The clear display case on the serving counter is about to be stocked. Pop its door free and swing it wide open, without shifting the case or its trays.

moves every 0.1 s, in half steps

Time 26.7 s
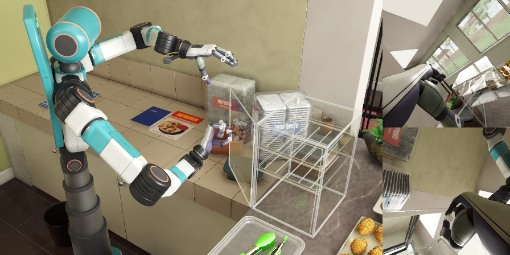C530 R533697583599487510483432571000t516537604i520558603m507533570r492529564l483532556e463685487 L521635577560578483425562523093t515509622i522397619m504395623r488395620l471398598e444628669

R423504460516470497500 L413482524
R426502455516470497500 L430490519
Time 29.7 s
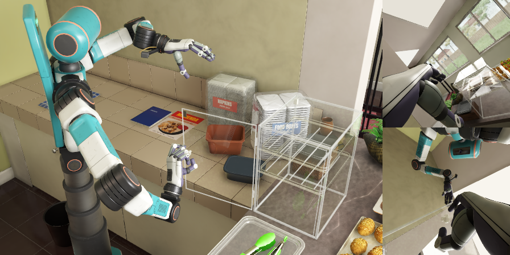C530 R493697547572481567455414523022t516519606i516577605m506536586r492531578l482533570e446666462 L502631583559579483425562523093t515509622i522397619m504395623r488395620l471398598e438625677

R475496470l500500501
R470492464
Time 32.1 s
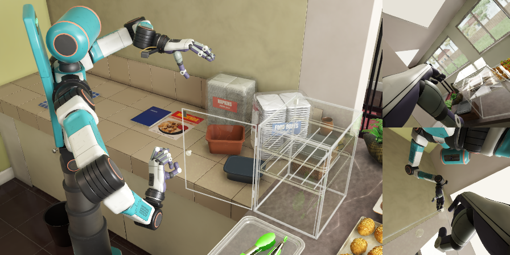C530 R480691533572480567455414523022t516519606i516577605m506536586r492531578l482532571e438654455 L502631583559579483425562523093t515509622i522397619m504395623r488395620l471398598e438625677

hold
hold
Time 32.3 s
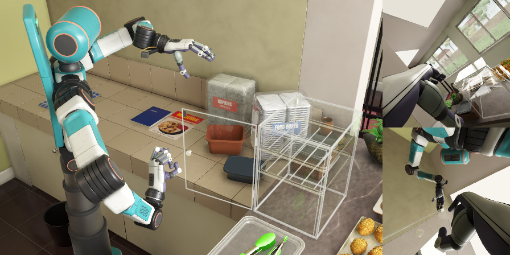C530 R480691533572480567455414523022t516519606i516577605m506536586r492531578l482532571e438654455 L502631583559579483425562523093t515509622i522397619m504395623r488395620l471398598e438625677

done
